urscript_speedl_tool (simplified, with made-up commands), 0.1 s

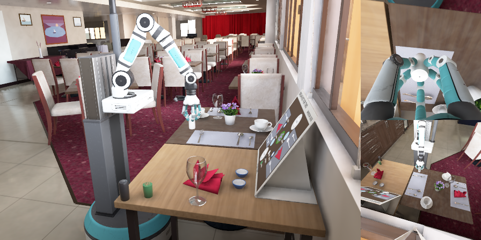R 50 528 1716, 0 100 -1, 90 1 43, 33, tips 0 -27 147, 23 -8 146, 14 18 147, -15 20 147, -26 -9 147. Base. Camera 659, -1 30 95, 100 4 0

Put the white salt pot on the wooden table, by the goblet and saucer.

speedl(in_tool([0.162, 0.177, -0.004, 0.00, 0.00, 0.00]), a=5)
rq_move(224)
set_thumb([0.000, 0.000, 0.000])
set_index([0.000, 0.000, 0.000])
set_middle([0.000, 0.000, 0.000])
set_ring([0.000, 0.000, 0.000])
set_little([0.000, 0.000, 0.000])
set_base([0.000, 0.000, 0.00])
